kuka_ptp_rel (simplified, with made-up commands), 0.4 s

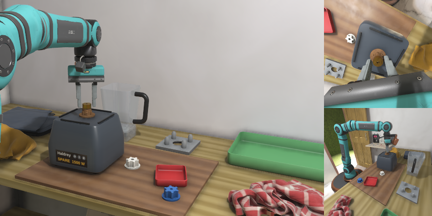R joints 9 6 89 0 85 -22, 712 -108 213, -1 0 -100, -22 98 0, 35. Camera -452 -322 539, 96 -3 -28, -2 -100 3

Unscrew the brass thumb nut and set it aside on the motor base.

PTP_REL {A1 -0.08, A2 0.03, A3 0.01, A4 -0.09, A5 0.01, A6 46.45}
